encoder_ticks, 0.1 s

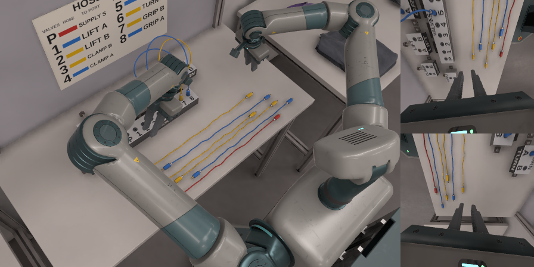R joints 111 49 -105 110 -88 100 -25, 572 -348 1046, 3 -30 -95, 99 -9 6, 24. L joints 118 19 -116 102 -73 87 -10, 580 128 1051, 3 31 -95, -99 -9 -7, 24. Torso joints 699. Base. Camera 91 460 2038, 33 -39 -86, -66 -74 9
3305,2603,848,3304,1043,3184,1759,24,3394,2260,731,3206,1219,3040,1937,24,699,0,0,2048

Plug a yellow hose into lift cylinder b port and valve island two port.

3280,2541,758,3333,967,3221,1806,24,3365,2187,671,3249,1198,3087,1998,24,699,0,0,2048
